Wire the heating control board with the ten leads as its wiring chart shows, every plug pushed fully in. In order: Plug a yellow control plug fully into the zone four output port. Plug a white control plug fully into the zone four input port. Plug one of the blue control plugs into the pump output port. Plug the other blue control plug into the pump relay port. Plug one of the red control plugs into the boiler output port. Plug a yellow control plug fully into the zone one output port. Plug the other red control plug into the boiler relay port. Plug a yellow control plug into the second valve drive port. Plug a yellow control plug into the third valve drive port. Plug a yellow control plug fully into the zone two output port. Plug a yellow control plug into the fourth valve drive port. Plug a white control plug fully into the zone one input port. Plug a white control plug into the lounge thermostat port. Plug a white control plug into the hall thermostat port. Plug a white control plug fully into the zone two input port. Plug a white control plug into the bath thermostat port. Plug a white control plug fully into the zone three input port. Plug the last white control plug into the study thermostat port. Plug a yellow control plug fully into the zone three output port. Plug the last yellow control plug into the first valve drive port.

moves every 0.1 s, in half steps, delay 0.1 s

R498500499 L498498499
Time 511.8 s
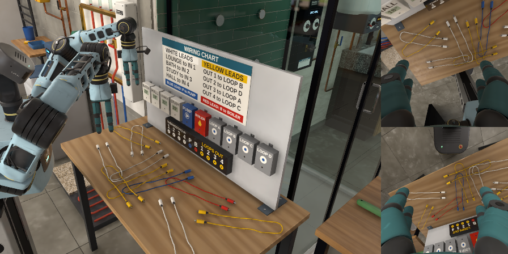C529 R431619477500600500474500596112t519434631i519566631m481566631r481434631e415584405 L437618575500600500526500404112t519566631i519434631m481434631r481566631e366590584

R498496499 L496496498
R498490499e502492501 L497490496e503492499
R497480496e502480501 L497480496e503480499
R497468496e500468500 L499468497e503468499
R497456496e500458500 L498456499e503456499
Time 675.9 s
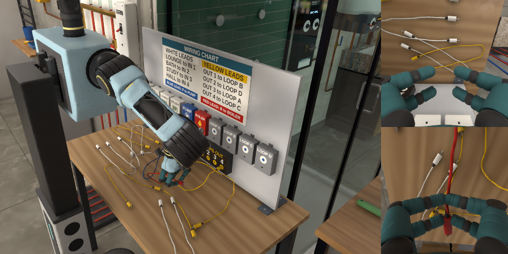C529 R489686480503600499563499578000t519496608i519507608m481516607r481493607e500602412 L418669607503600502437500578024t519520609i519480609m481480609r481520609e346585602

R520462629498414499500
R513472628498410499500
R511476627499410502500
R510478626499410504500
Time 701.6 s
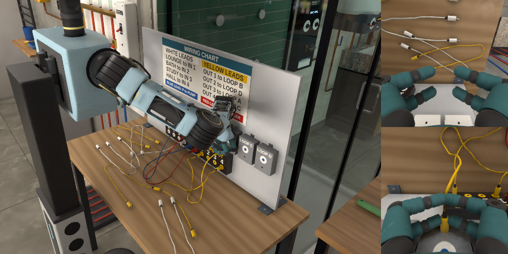C529 R534675510501600501436500577000t519496608i519507608m481511607r481489607e511606438 L418669607503600502437500578024t519520609i519480609m481480609r481520609e346585602

Rt500512489
Rt500506493i500488488m500488490r500512490
Rt500494499i500502497m500499498r500501498
Rt500486501i500512501m500507502r500492502
Rt500485502i500514501m500509502r500491502
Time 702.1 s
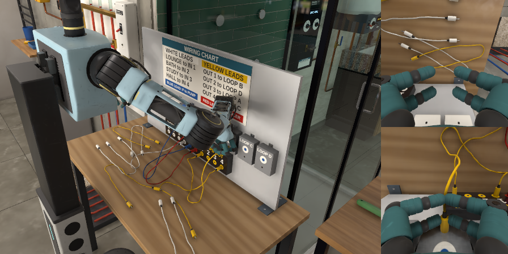C529 R534675510501600500436500577000t519493607i519507607m481513607r481488607e511606438 L418669607503600502437500578024t519520609i519480609m481480609r481520609e346584602

Rm500509502r500491502
Ri500505501m500505501r500496501
Rt500499500m500501500
R498498499
Rr500501500
hold
R495492496
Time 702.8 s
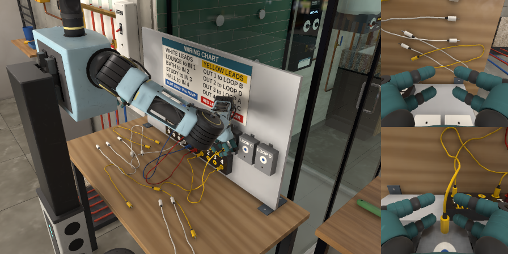C529 R534675510501600501436500577024t519480609i519520609m481521609r481479609e511606437 L418669607503600502437500578024t519520609i519480609m481480609r481520609e346584602

R492484491501502498500
R479470478502508497500
R468464464504518495500
R456476447502540497500
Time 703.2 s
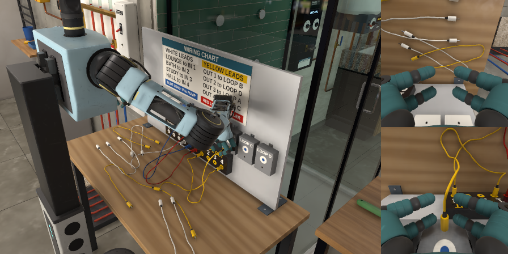C529 R533673509502600501437500578024t519480609i519520609m481520609r481480609e511605436 L418669607503600502437500578024t519520609i519480609m481480609r481520609e346584602

R450496432501560498500
R451510420502578501500
R455514415502584504500
R459514413502586504500
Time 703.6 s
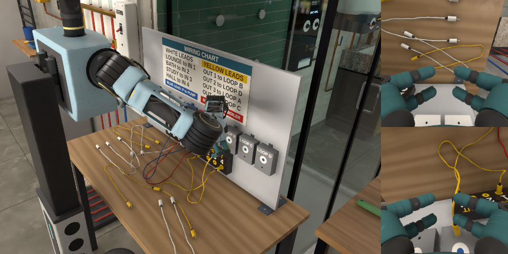C529 R526671500504600502460500592024t519480609i519520609m481520609r481480609e508602425 L418669607503600502437500578024t519520609i519480609m481480609r481520609e346584602

R461512415502586504500
R462512413501588506500
R462512413501588506500
R462512413501588506500
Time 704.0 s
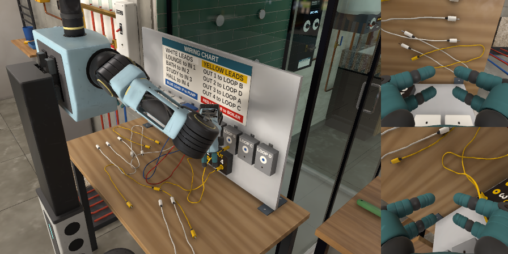C529 R520673486503600502507498600024t519480609i519520609m481520609r481480609e504596413 L418669607503600502437500578024t519520609i519480609m481480609r481520609e346584602

R462512413499586504500
R462512413499586504500
R463512414502586504500
R463512414502588504500
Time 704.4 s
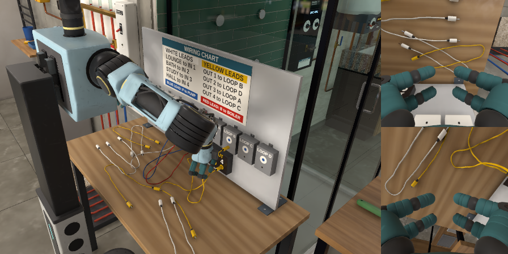C529 R514675473501600501553499585024t519480609i519520609m481520609r481480609e501586405 L418669607503600502437500578024t519520609i519480609m481480609r481520609e346585602

R463518414502586504500
R464540417502582504500
R465570426502574504500
R473606445500554503500
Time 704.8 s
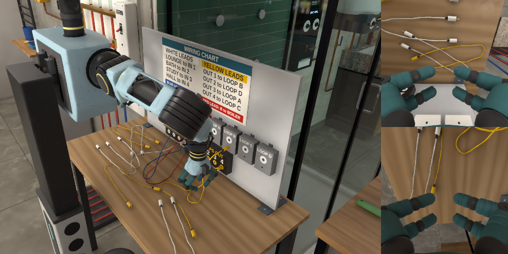C529 R508678459500600502586499551024t519480609i519520609m481520609r481480609e498574400 L418669607503600502437500578024t519520609i519480609m481480609r481520609e346585602

R482630465500532503500
R487634482
R490624490
R493594497e495576522
